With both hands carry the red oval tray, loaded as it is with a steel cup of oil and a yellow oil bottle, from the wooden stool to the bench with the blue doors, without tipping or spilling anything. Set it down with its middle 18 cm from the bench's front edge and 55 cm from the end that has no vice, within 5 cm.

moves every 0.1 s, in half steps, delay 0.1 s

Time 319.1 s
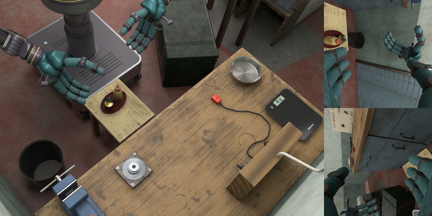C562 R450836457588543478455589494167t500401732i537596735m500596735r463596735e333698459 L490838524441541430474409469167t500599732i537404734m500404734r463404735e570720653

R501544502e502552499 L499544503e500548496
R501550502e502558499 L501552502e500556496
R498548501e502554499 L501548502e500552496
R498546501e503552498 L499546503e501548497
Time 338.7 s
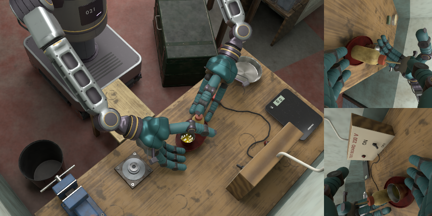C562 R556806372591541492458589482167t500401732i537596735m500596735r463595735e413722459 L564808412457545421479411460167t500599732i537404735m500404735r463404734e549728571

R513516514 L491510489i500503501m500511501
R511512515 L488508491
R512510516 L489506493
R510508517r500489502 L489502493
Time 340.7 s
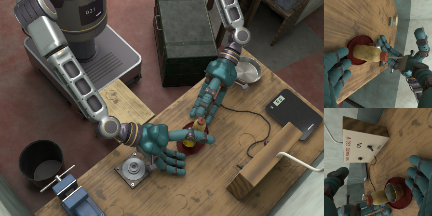C562 R554812368591540492459590486167t500401732i537596735m500596735r463597735e413729457 L566813414457541420481409463161t500599732i537408735m500410736r463404735e552731574

R467468487 L511468526498498501500m500495499
R467452491r500498501 L506454526500494500500i500498499m500494498
R464438493r500497501 L501440525500490500500
R454428497 L492428526500486500500
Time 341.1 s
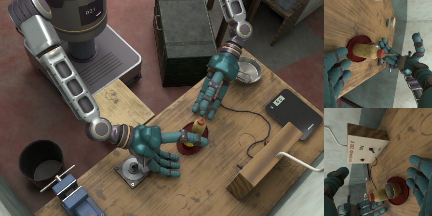C562 R547805365592539491460591486167t500401732i537596735m500596735r463598734e408723457 L568806419460541418482409464165t500599732i537405735m500406735r463404735e554722582

R447426501 L484424528500482500500e501426553
R443430505r500499500 L476426530500484500500e497430555
R441434509 L468434533502488499500e493438548
R442444511 L464444530500492500500e491448540
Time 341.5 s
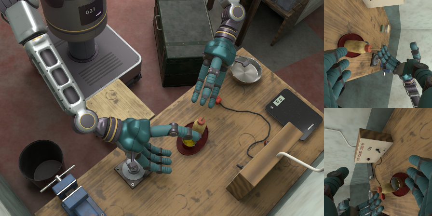C562 R536790365592539491460591486167t500401732i537596735m500596735r463596735e398709460 L565792424472540413487409462166t500599732i537404734m500404735r463404735e554705596

R444452512 L463454528501496502500e489460529
R456466512 L472468523501498502500e492474518
R471478510 L478478518
R485488506 L489488509
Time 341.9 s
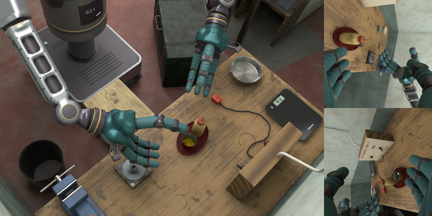C562 R525782367592539491460591486167t500401732i537596735m500596735r463596735e391701462 L558783430476541412489409461166t500599732i537404734m500404735r463404735e552696603

hold
hold
hold
hold
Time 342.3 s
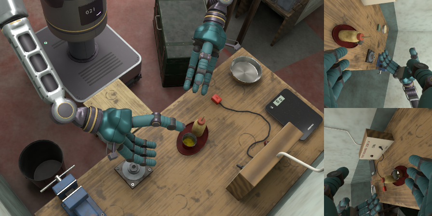C562 R524781367592539492460591486167t500401732i537596735m500596735r463596735e390701462 L557783430475541412489409461166t500599732i537404734m500404735r463404735e552696603

hold
L500496504
R500494504
hold
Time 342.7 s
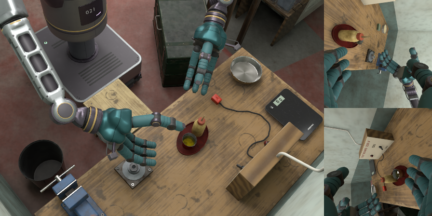C562 R524781367592539492460591486167t500401732i537596735m500596735r463596735e391701462 L557783430475541412489409461166t500599732i537404734m500404735r463404735e552696603

hold
hold
R500496504 L499496503
hold
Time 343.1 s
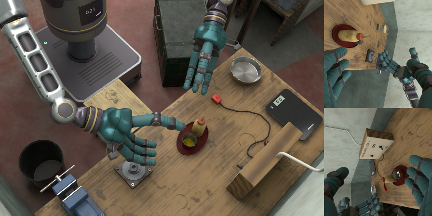C562 R524781367592539492460591486167t500401732i537596735m500596735r463596735e390701463 L557783430475541412489409461166t500599732i537404734m500404735r463404735e552696603

hold
hold
hold
hold
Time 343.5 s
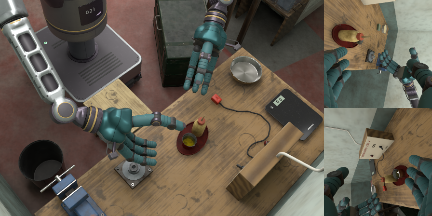C562 R524781368592539492460591486167t500401732i537596735m500596735r463596735e390701463 L557783430475541412489409461166t500599732i537404734m500404735r463404735e552696603

hold
hold
hold
hold
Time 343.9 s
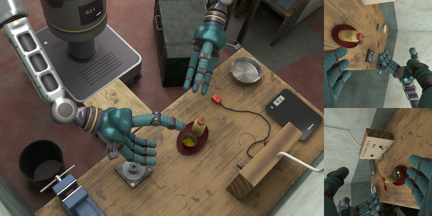C562 R524781368592539492460591486167t500401732i537596735m500596735r463596735e390701463 L557783430475541412489409461166t500599732i537404734m500404735r463404735e552696603

hold
hold
hold
hold
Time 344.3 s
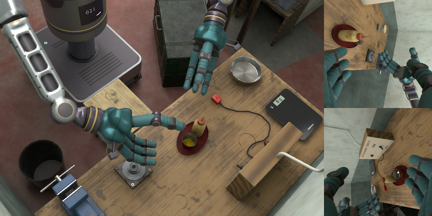C562 R524781368592539492460591486167t500401732i537596735m500596735r463596735e390701463 L557783430475541412489409461166t500599732i537404734m500404735r463404735e552696603

done
